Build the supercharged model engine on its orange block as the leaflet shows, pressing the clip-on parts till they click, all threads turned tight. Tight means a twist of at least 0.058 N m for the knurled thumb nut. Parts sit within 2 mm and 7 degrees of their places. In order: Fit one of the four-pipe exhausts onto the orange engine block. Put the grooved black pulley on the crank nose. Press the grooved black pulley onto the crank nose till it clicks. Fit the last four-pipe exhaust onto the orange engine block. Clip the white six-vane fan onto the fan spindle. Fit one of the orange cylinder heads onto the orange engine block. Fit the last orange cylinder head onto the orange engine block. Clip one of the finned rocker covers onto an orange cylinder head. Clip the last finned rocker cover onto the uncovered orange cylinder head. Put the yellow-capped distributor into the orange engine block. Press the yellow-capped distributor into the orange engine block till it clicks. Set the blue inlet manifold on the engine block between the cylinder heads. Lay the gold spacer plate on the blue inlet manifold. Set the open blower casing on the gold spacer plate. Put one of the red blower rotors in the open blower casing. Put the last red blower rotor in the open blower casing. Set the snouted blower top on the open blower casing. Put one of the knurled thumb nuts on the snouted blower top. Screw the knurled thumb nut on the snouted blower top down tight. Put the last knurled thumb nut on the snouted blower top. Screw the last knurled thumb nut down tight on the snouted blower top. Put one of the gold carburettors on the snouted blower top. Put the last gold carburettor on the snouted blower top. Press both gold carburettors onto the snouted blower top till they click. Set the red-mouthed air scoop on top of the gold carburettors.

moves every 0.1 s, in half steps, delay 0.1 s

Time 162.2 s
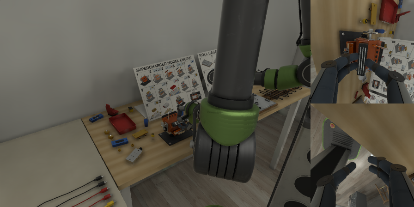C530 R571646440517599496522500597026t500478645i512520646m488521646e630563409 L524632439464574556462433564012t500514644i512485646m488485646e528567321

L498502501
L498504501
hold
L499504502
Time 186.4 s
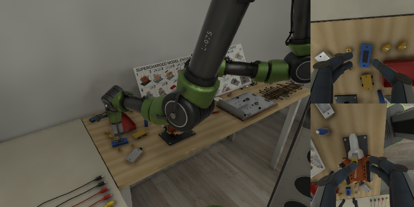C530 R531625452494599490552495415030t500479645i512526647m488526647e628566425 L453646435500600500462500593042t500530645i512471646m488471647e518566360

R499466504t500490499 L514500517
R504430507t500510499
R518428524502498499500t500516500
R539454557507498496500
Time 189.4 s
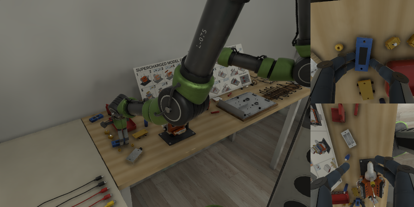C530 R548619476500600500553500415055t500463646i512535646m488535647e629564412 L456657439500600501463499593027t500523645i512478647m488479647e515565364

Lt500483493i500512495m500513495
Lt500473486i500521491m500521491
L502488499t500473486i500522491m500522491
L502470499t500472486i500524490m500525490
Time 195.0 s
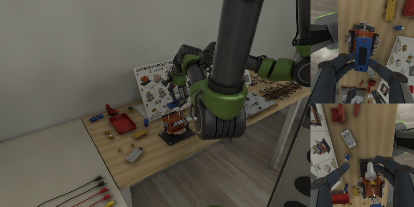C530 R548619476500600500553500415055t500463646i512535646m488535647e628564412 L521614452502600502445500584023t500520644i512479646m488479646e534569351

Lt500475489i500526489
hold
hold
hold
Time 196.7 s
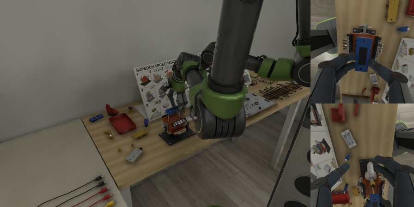C530 R548619476500600500553500415055t500463646i512535646m488535647e628564412 L520621451501600498448503585023t500520644i512480646m488480646e534569351

hold
hold
hold
L501498496
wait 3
L499502496
L499506496
L499510498
L499510498
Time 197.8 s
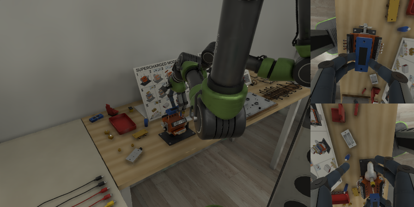C530 R548619476500600500553500415055t500463646i512535646m488535647e628564412 L520621451501600498448503585023t500520644i512480646m488480646e534569351

L499508498
hold
hold
L502506499
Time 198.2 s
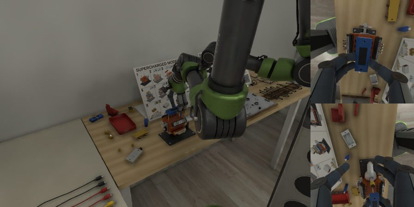C530 R548619476500600500553500415055t500463646i512535646m488535647e628564412 L520622451501600498448502585023t500520644i512480646m488480646e534569351

L504502499
hold
hold
L497496497
L493496494
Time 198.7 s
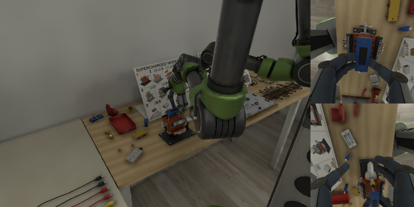C530 R548619476500600500553500415055t500463646i512535646m488535647e628564412 L521623451501600497448503585023t500520644i512480646m488480646e534569351

hold
hold
L501498498
L504500499
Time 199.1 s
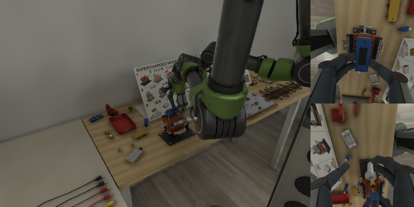C530 R548619476500600500553500415055t500463646i512535646m488535647e628564412 L520622451501600498448503585024t500520644i512480646m488480646e534569351

L502502499
L501504498
L499502498
hold
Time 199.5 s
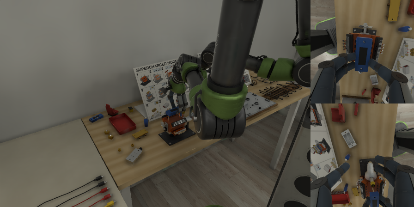C530 R548619476500600500553500415055t500463646i512535646m488535647e628564412 L520623451501600498448503585024t500520644i512480646m488480646e534569351

hold
L499512496
L499522496
L499530496
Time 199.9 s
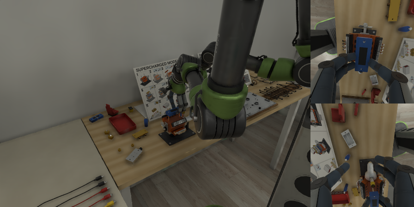C530 R548619476500600500553500415055t500463646i512535646m488535647e628564412 L520624451501600498448502585023t500520644i512480646m488480646e534569351

L499532496t500475490m500526488
L499530498
L499526498
L499518498t500473488i500524489
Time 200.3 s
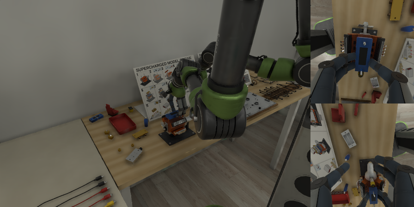C530 R548619476500600500553500415055t500463646i512535646m488535647e628564412 L521628451501600498448503585024t500521645i512480646m488480646e534569351

hold
hold
hold
hold
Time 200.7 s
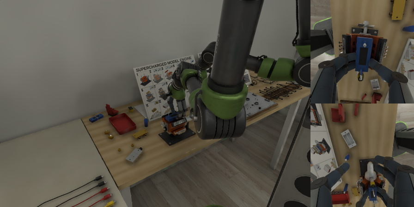C530 R548619476500600500553500415055t500463646i512535646m488535647e628564412 L521630451501600498448503585024t500521645i512481646m488480646e534569351

Lt500479492i500518493m500519492
Lt500493498i500506498m500507498
Lt500501500i500499500m500499500
Lt500502500i500498500m500498500
Lt500503500i500497500m500497500
Lt500503500i500497500m500496500
Lt500509500i500490500m500490500
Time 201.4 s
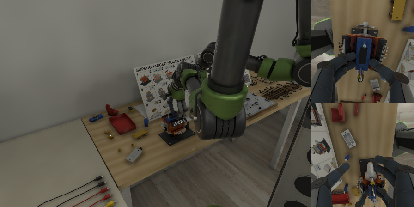C530 R548619476500600500553500415055t500463646i512535646m488535647e628564412 L520630451501600498448503585030t500524645i512477646m488477646e534569351

Lt500510500
Lt500511500i500493500m500493500
Lt500511501
Lt500511502i500497501m500497501
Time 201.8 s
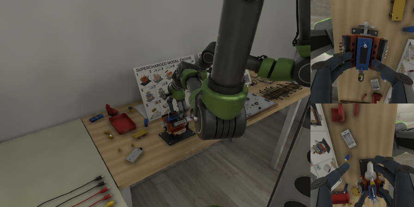C530 R548619476500600500553500415055t500463646i512535646m488535647e628564412 L520630451501600498448502585043t500529644i512469646m488469646e534569351

Lt500508502i500497501m500497501
Lt500508502m500497501
Lt500509501i500497500
L500500500m500497500
L500486500t500510501i500497500
R496500499 L500466500t500510501m500496500
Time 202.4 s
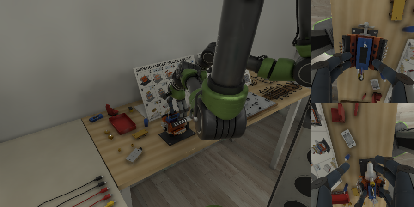C530 R548619476500600500553500415055t500463646i512535646m488535647e628564412 L520630451501600498448502585047t500532645i512468646m488468647e534569351

R473500498500498500500 L500434500t500509501m500498500
R442500498498496499500 L496410493i500501500m500501500
R407488491498494499500 L478410460500494500500t500496500
R380476484496494499500 L456428423500488500500t500493499
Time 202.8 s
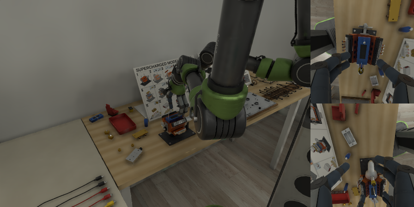C530 R545619476500600500553500415055t500463646i512535646m488535647e627565415 L520622451501600498448502585059t500541646i512466646m488465647e534569351

R360476473498494499500 L438462386500480500500
R350486464498494499500 L430490363502476501500
R348506457 L434510347502474501500
R349524454498496499500 L442516341501474502500
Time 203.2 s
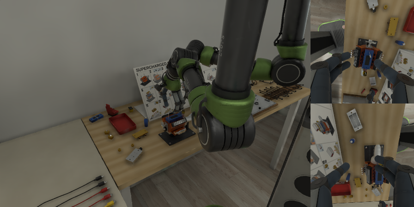C530 R525616474501600498556498417055t500463646i512535646m488535647e614569425 L512614437501600499441502581051t500535645i512467647m488466647e535569339

R356542450 L454518343501474502500
R361556447502496501500 L467518351501474502500
R369568443 L476518368501476502500
R374576438503496503500 L486514390499480502500
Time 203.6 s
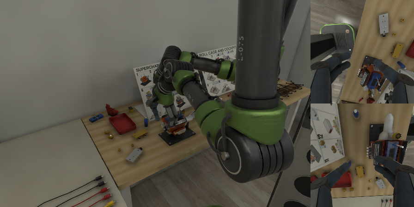C530 R502622466502600498558497418055t500463646i512535646m488535647e595569432 L504616413501600500430501572051t500535645i512467647m488466647e543566319

R388584436503496505500 L493508425
R404590436503494505500
R427590443 L501500484499498502500
R449582454501494502500
